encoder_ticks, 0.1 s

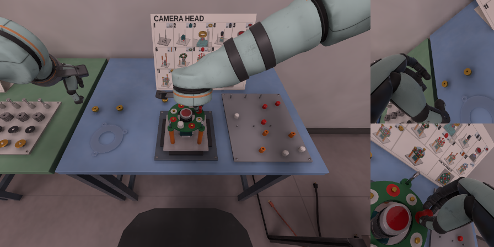R joints 122 36 -108 114 -135 90 -80, 462 -41 132, 2 -3 -100, 93 -36 3, 11, tips 13 29 104, 20 51 105, 5 53 105. L joints 93 91 -76 133 96 -95 116, 447 285 203, 0 -1 -100, -94 -34 0, 25, tips 13 -13 91, 13 -66 91, 5 -36 63. Torso joints 251. Base. Head 0 48. Camera 132 2 508, 58 0 -82, 0 -100 0
3432,2454,816,3347,517,3077,1142,11,13,29,104,20,51,105,5,53,105,3101,3085,1187,3560,3140,966,3369,25,13,-13,91,13,-66,91,5,-36,63,251,0,0,2048,2047,2595

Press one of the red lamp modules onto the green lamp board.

3426,2448,812,3345,511,3075,1148,0,13,38,101,20,47,104,5,47,103,3101,3084,1187,3560,3141,965,3369,25,13,-13,91,13,-66,91,5,-36,63,250,0,0,2048,2047,2594
